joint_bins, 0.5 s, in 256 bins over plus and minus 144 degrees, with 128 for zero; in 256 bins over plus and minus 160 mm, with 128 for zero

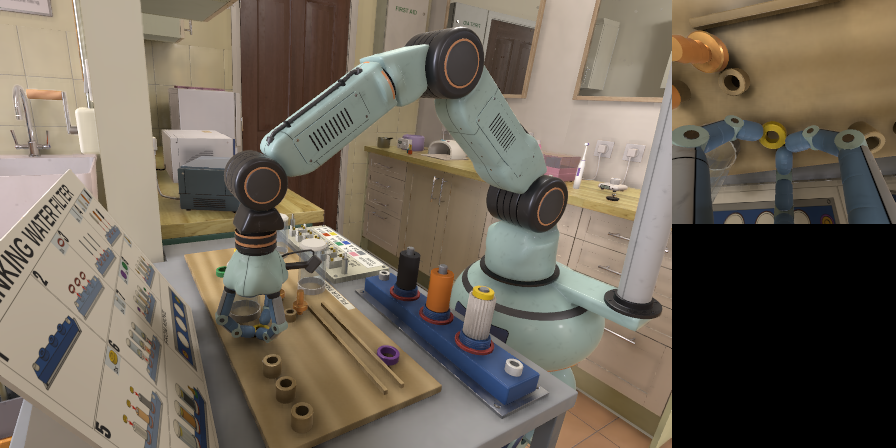R joints 2 34 82 0 54 -53, 552 -25 20, -1 0 -100, 64 77 -1, 20, tips 0 -33 134, 9 6 131, -9 5 132. Torso joints 221. Base. Camera 719 475 382, -49 -82 -31, -87 50 6

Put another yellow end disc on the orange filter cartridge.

127 119 130 128 135 127 8 128 129 128 128 128 128 129 127 128 128 128 128 128
